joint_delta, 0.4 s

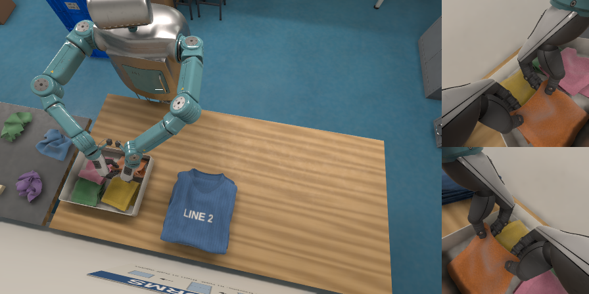R joints 92 22 -98 76 77 -54 52, 586 -51 876, -27 17 -95, 95 21 -24, 6, tips 18 38 123, 21 59 125, 4 60 124. L joints 105 14 -120 74 92 -41 57, 588 30 876, -27 -17 -95, -95 20 23, 5, tips 13 -39 123, 21 -59 124, 5 -60 125. Torso joints 278. Base. Camera 803 521 1982, -36 -8 -93, -20 98 -1

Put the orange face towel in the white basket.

R474440521350553495394494t499515494i499489496m500497499 L440455543347567464366495t504485494i499510496m500507497 B500500500
